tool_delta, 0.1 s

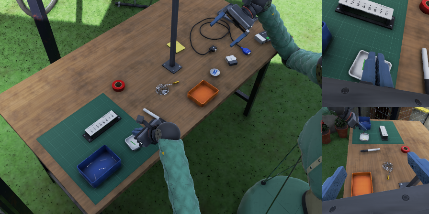R 264 851 1028, -75 39 -53, -65 -31 69, 110. L -87 1069 686, -58 66 47, 63 1 78, 3. Camera 1906, 1 80 61, 100 -1 0

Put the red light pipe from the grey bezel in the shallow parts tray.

R500500500500500500500 L491501504499497500501
